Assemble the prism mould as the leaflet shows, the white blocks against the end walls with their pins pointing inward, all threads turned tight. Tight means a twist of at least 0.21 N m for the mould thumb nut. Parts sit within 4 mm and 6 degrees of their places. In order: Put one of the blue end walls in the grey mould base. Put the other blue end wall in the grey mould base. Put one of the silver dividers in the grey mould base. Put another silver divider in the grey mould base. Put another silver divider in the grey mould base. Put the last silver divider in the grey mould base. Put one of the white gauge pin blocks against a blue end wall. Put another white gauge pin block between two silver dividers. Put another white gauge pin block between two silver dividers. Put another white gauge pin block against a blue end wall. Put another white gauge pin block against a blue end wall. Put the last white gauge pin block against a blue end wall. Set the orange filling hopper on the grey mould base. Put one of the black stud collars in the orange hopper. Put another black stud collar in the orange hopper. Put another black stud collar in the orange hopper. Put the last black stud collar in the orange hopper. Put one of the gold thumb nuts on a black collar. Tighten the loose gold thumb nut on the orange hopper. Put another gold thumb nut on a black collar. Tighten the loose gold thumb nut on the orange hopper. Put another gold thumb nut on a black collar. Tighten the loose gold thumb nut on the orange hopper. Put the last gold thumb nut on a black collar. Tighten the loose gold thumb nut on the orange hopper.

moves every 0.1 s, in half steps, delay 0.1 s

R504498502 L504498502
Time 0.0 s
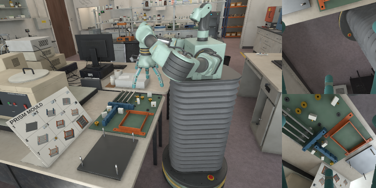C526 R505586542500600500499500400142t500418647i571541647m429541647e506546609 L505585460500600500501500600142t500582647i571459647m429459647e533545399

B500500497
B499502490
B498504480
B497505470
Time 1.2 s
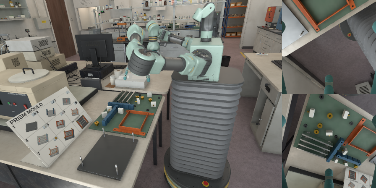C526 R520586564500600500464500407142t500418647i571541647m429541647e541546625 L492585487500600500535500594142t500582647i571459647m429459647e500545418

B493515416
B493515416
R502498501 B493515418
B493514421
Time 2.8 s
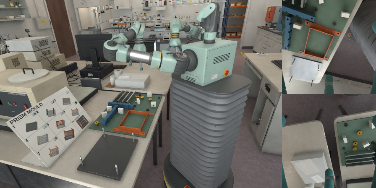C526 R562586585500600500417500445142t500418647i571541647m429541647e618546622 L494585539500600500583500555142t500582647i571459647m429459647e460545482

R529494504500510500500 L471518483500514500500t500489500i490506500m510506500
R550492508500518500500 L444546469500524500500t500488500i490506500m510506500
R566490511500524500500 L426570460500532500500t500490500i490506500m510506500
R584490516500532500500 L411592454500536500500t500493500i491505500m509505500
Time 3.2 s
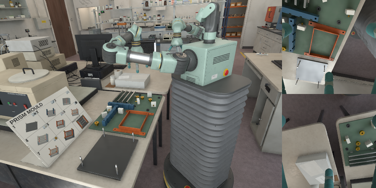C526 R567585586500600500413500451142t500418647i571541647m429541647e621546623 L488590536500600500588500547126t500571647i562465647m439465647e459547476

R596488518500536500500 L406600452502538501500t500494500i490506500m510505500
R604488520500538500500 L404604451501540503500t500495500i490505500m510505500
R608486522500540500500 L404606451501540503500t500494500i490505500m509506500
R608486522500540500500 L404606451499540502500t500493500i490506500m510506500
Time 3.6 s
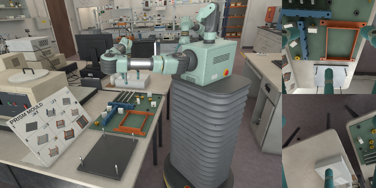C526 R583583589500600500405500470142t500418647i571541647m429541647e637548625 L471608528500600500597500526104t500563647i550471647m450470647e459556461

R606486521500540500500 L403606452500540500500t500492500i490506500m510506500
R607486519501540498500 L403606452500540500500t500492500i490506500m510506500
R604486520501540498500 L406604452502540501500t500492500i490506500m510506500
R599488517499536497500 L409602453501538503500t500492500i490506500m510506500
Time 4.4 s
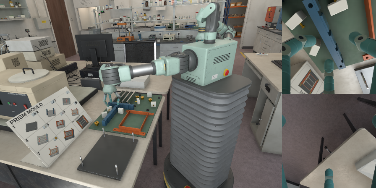C526 R617580596500600500401500514142t500418647i571541647m429541647e676550617 L438644512501600500598499480054t500543647i527484647m473484647e461568447

R534494504500512500500 L464544482499516502500t500487500m503502500
R520496501 L482522491499508502500t500496499i494504498m506504498
R511498501 L495508497t500487495i481511491m519511491
Lt500497499i497502499m503502499
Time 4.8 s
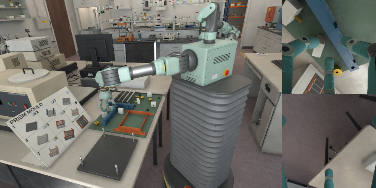C526 R622579597500600500402500521142t500418647i571541647m429541647e683550613 L432652509500600500596500472038t500531647i522487646m478487646e461570449

Lt500488496i489506495m511506495
Lt500502502i510494504m490494504
Lt500502502m492495503
hold
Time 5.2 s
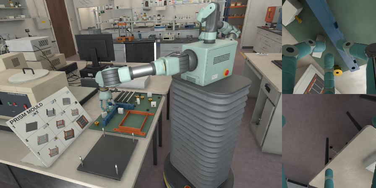C526 R622579597500600500402500521142t500418647i571541647m429541647e684550613 L432652509500600500596500472024t500523645i516491644m484491644e461571449

R504498497 L503494499
R505496498 L504492500
hold
hold
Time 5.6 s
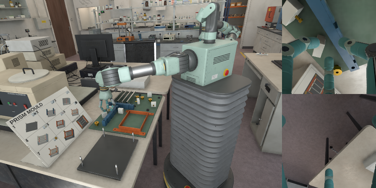C526 R622579597500600500402500521142t500418647i571541647m429541647e684550613 L432652509500600500596500472036t500526646i523487646m477487646e461570449

hold
hold
Lt500513500i492505501m509505501
hold
Li492505501m509505501
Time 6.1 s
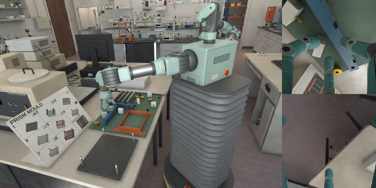C526 R622579597500600500402500521142t500418647i571541647m429541647e684550613 L432652509500600500596500472036t500533647i520488647m480489647e461570449

Li490506499m509505499
hold
hold
hold
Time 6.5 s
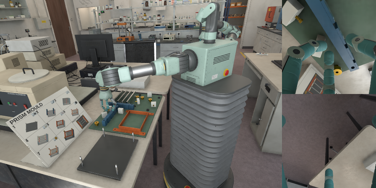C526 R622579597500600500402500521142t500418647i571541647m429541647e684550613 L432652509500600500596500472026t500539647i510494647m490494647e461570449

hold
hold
L503520499
L503544499
L504558497
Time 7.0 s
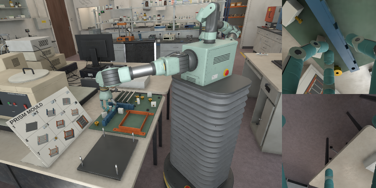C526 R622579597500600500402500521142t500418647i571541647m429541647e684550613 L432654509500600500596500472023t500539646i509495646m491495646e461571449

L501552498
L501532498
hold
hold
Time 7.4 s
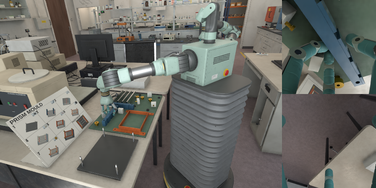C526 R622579597500600500402500521142t500418647i571541647m429541647e684550613 L432662509500600499596500472023t500539646i509495646m491495646e460574451

hold
Lt500496500i497502500m503502500
Lt500495500i496502500m504502500
L503498499i496502500m504503500
Lt500495500i496502500m504502500
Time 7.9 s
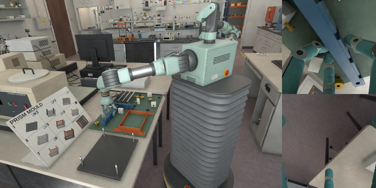C526 R622579597500600500402500521142t500418647i571541647m429541647e684550613 L432662509500600500596500472018t500536647i507496647m493496647e460574451

Lt500494499i492504496m508504496
Lt500482494i478512483m522512483
Lt500471487i467518467m533519467
Lt500468484i465519462m535519462
Lt500467484i464519463m536519463
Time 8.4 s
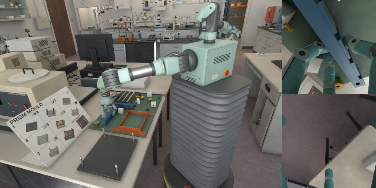C526 R622579597500600500402500521142t500418647i571541647m429541647e684550613 L432663509500600500596500472013t500533646i505498646m495498646e460574451

Lt500468485m535519464
L500492500i465519464
L500484500
L500472500
L501454498
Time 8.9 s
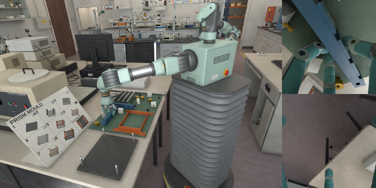C526 R622579597500600500402500521142t500418647i571541647m429541647e684550613 L432663509500600499596500472012t500532646i505498646m495498646e460574451

L503432495502498501500
R508498497500500500500 L507410481502494501500
L508388463500486500500
L510390437499476497500
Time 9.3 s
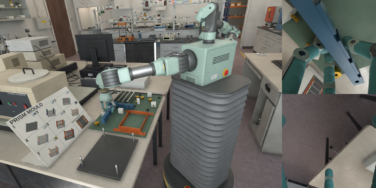C526 R622579597500600500402500521142t500418647i571541647m429541647e684550613 L432653507499600500596501474012t500532646i505498646m495498646e461571447

L508406414499468497500
L511436395499460497500
L511458387500458500500
L512476385500456500500
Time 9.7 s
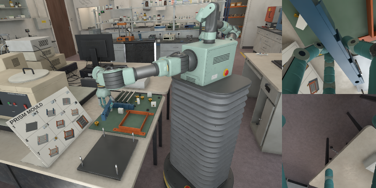C526 R622579597500600500402500521142t500418647i571541647m429541647e684550613 L433639492500600500600500493012t500532646i505498646m495498646e467567433

L512486385498456499500e554500422
R504500500e496502503 L512490385498456499500e553506428
L512492385498456499500
L512490385501456498500
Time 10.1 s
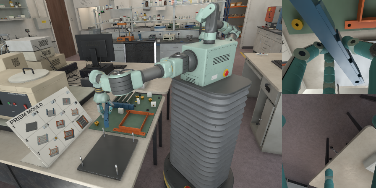C526 R622579597500600500402500521142t500418647i571541647m429541647e684550613 L435639472499600500598501520012t500532646i505498646m495498646e477567418

L512492385501456498500
L512490385499456497500e556502448
L511490387498456499500
L511490387498456499500
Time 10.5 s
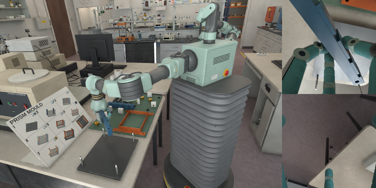C526 R622579597500600500402500521142t500418647i571541647m429541647e684550613 L436639451500600500589500545012t500532646i505498646m495498646e488567407

L512492385500456500500
L512490385501456498500e552508464
L512490385501456498500e548508468
L512490385501456498500
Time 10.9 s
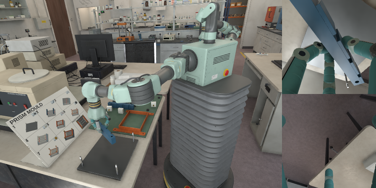C526 R622579597500600500402500521142t500418647i571541647m429541647e684550613 L438640431500600500574500568012t500532646i505498646m495498646e498568399

L512490385498458499500
L513490387500458500500
L513490392500458500500
L511492400500462500500e522508489
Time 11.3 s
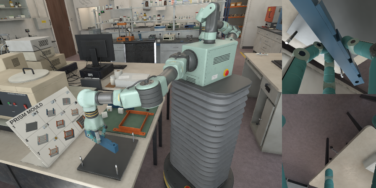C526 R622579597500600500402500521142t500418647i571541647m429541647e684550613 L439640411500600500554500584012t500532646i505498646m495498646e506569394

L509492408500466500500e515510492
L508492423500470500500e509510496
L508492437500476500500e508504497
L507494456500482500500e503502499
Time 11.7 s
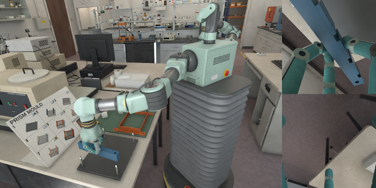C526 R622579597500600500402500521142t500418647i571541647m429541647e684551613 L441641395500600500535500594012t500532646i505498646m495498646e510570392

L507496470500488500500e500502500
L506494483e500500500
Le497496501
hold
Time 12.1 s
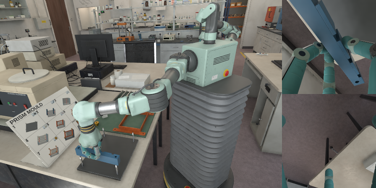C526 R622579597500600500402500521142t500418647i571541647m429541647e684551613 L441642390500600500528500596012t500532646i505498646m495498646e511571392

hold
hold
L497488505502500496500
L492488507501500494500
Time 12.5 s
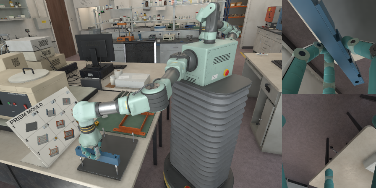C526 R622579597500600500402500521142t500418647i571541647m429541647e684550613 L441642390500600499528501596012t500532646i505498646m495498646e511571392

L492488507499502493500
hold
L502488501501500498500
hold
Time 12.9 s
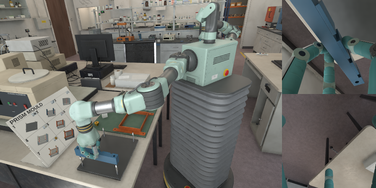C526 R622579597500600500402500521142t500418647i571541647m429541647e684550613 L439643391504600499529500596012t500532646i505498646m495498646e507570393

hold
L504494500
L505504498
L505508498
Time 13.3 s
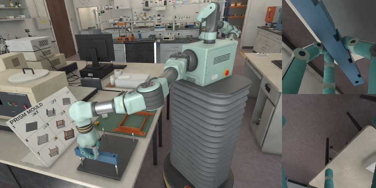C526 R622579597500600500402500521142t500418647i571541647m429541647e684550613 L440643391504600499529500596012t500532646i505498646m495498646e507570394

L504506500
hold
L504492502
hold
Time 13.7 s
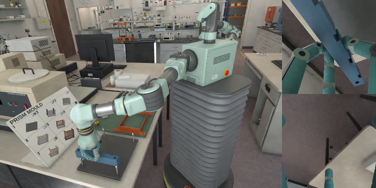C526 R622579597500600500402500521142t500418647i571541647m429541647e684550613 L440645391504600499529500596012t500532646i505498646m495498646e507572394

hold
hold
L503486499503500499500
L502478496
L501474498
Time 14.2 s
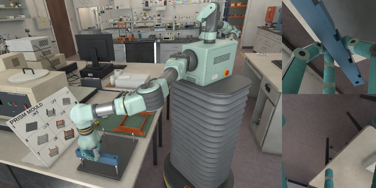C526 R622579597500600500402500521142t500418647i571541647m429541647e684550613 L440645391504600500529499596012t500532646i505498646m495498646e507572394

L502470501502502501500
L505474503
hold
hold
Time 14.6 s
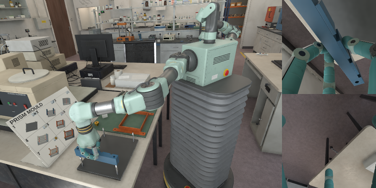C526 R622579597500600500402500521142t500418647i571541647m429541647e684550613 L440643391504600500530499596012t500532646i505498646m495498646e507570394

hold
hold
L502496501
L502502501500498500500
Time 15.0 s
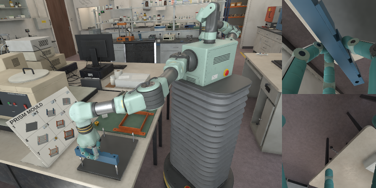C526 R622579597500600500402500521142t500418647i571541647m429541647e684550613 L440643390504600500530499596012t500532646i505498646m495498646e507570393

L503506499
L504504500
L504498500
hold
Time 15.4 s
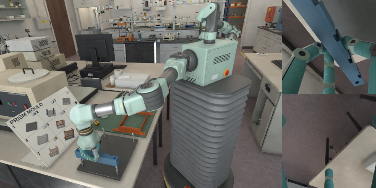C526 R622579597500600500402500521142t500418647i571541647m429541647e684550613 L440645390503600499529500596012t500532646i505498646m495498646e507571394

hold
hold
hold
L503494504503502499500
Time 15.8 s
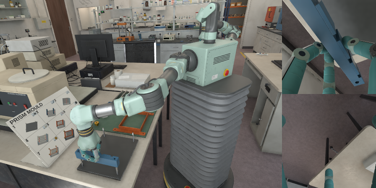C526 R622579597500600500402500521142t500418647i571541647m429541647e684550613 L440646390504600499529500596012t500531646i505498646m495498646e507572394

L502502505
L502508505
L502506505
L503500504
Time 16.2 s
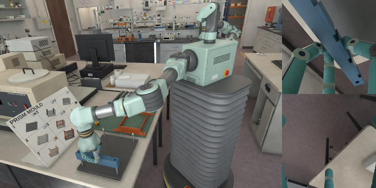C526 R622579597500600500402500521142t500418647i571541647m429541647e684550613 L440648390504600500529499596012t500531646i504497646m495497646e506573394

hold
hold
L504490500
L505488498504502502500
L509488500
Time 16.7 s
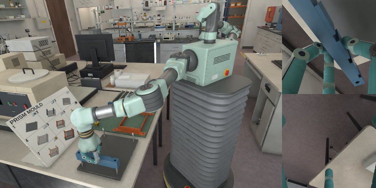C526 R622579597500600500402500521142t500418647i571541647m429541647e684550613 L440649390504600500530499596012t500531646i504497646m495498646e506573394

L509488505
L506488510
L503490513501500498500
L497490510
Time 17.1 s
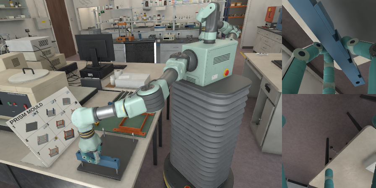C526 R622579597500600500402500521142t500418647i571541647m429541647e684550613 L440649390503600500530499595012t500531646i504497646m495497646e507573394

L494490508i465521463
L495490502
L498490499
L500492500e499510502
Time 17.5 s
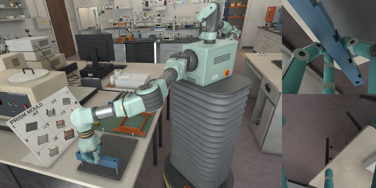C526 R622579597500600500402500521142t500418647i571541647m429541647e684550613 L440649390504600500530499595012t500531646i504497646m495497646e506573394

L504494502e500512500
L504494505e503508499
Le503502499
hold
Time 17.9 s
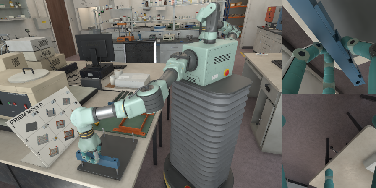C526 R622579597500600500402500521142t500418647i571541647m429541647e684550613 L440649390504600500530499595012t500531646i504497646m495497646e506574394

hold
hold
L508490502
L511488501
L511488505
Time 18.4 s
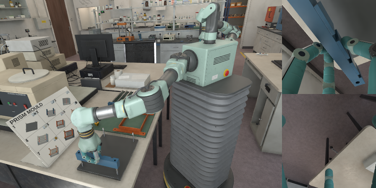C526 R622579597500600500402500521142t500418647i571541647m429541647e684550613 L440649390503600500530499595012t500531646i504497646m495497646e506574394

L506488510
L499488511503502499500
L495490509
L494490504
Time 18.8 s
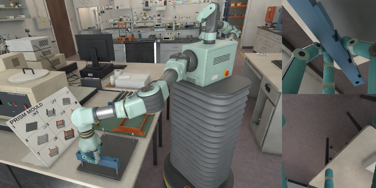C526 R622579597500600500402500521142t500418647i571541647m429541647e684551613 L440649390504600500530499595012t500530646i504497646m495497646e507574394

L496490498
L500490496
L505490496
L505492498
